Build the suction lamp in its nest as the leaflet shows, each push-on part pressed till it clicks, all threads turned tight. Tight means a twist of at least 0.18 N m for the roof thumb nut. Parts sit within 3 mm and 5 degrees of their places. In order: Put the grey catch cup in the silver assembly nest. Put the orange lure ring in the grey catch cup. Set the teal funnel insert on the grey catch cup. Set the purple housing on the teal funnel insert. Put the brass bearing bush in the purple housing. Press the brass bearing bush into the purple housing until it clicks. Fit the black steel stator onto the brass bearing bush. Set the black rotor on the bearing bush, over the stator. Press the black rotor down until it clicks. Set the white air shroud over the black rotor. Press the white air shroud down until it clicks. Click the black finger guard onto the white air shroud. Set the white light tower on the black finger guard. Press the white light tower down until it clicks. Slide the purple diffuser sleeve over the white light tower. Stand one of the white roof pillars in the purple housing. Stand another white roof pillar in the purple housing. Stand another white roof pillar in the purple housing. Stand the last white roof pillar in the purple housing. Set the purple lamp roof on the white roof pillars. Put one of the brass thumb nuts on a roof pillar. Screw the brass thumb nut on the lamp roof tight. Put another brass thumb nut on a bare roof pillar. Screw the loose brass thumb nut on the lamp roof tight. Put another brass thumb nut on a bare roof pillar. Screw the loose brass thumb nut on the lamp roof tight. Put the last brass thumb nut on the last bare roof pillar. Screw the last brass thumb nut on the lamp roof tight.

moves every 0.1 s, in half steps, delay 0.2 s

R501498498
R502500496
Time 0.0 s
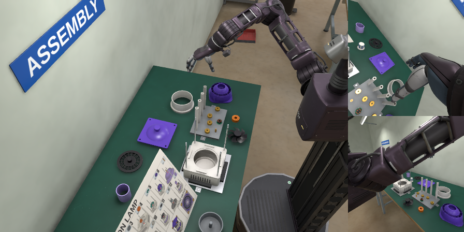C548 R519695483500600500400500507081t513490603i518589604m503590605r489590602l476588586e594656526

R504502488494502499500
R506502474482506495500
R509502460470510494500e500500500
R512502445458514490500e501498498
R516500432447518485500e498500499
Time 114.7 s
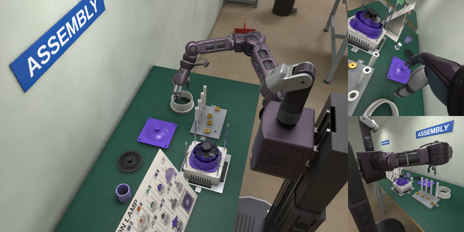C548 R500733493500600499439500421068t512499605i520579605m505580605r492534555l482533550e578683508

R497550581500508500500e475514496
R496564570503508499500
R498580553503506499500
R500582531
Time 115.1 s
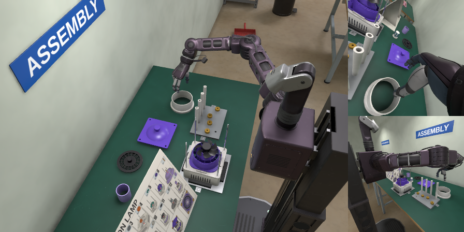C548 R500743513500600499434499425068t512499605i520579605m505580605r492534555l482533550e574687508

R500566513502502501500
R501542503
R501520498
hold
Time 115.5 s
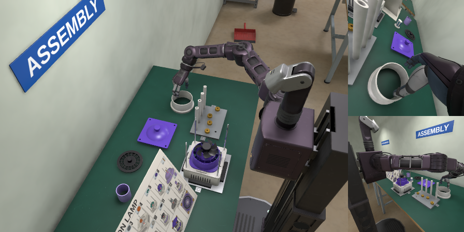C548 R500758519500600500432500427068t512499605i520579605m505580605r492534555l482533550e568694507

hold
hold
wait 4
R502506496
R503518495
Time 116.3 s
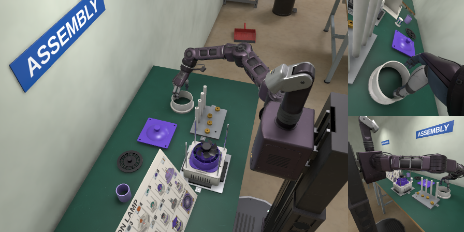C548 R500760519500600500432500427068t512499605i520579605m505580605r492534555l482533550e568696507

R501528494
R500530496
R501524498
R501518498
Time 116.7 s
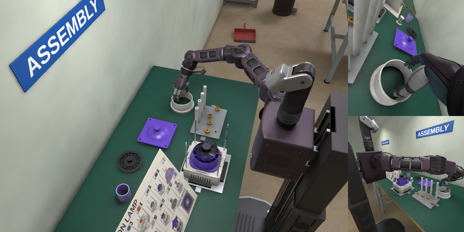C548 R500764519500600500432500427068t512499605i520579605m505580605r492534555l482533550e568698507

R502510496
Rt500494500i500507500m500507500
R501500498t501491498i500510499m500510500
R501502498
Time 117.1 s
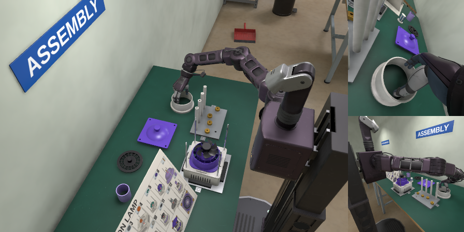C548 R500768519500600500432500427068t512499605i520580605m505580605r492534555l482533550e567700507

Rt500493499m500506500
Rt500492498m500507499
Rt501491497i500503499m500508499
Rt501489497m500508499
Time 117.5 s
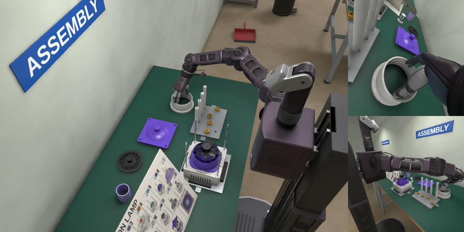C548 R500768519500600500432500427078t512496605i520587605m505585606r492534555l482533550e566700506

Rt501488496m500509499
R501500498t501486495i500503499m500510498
R501494498t501485495i500504499m500511498
R501486498t501484494
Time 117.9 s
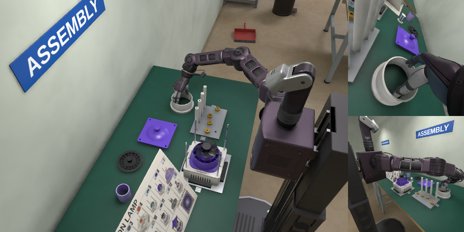C548 R500768519499600500432499427078t513496605i520588605m505585606r492534555l482533550e567700507

R502474496t501483493m500512497
R502468496t501482493i501505498m500512497
R502476496t500482493i501506498m500514497
R499490497t500481492i501507497m500515496
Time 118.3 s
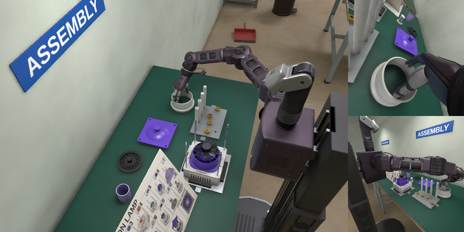C548 R500765519500600500432500427078t513495605i519587605m505585606r492534555l482533550e568699507

Rt501480491
Rt501479491i501508497m500516496
Rt501478490m500517495
Ri501509496m499518495
